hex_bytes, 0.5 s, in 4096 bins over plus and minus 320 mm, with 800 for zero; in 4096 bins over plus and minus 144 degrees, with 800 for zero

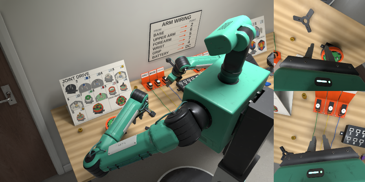R 214 1051 1175, -26 94 22, 64 0 77, 23. L 8 1062 884, -4 99 14, -74 6 -66, 38. Base. Camera 1996, 0 69 72, 100 -1 0

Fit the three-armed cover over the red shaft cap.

7FF802800800800800CA69DC68198E81F79F945A74800800800
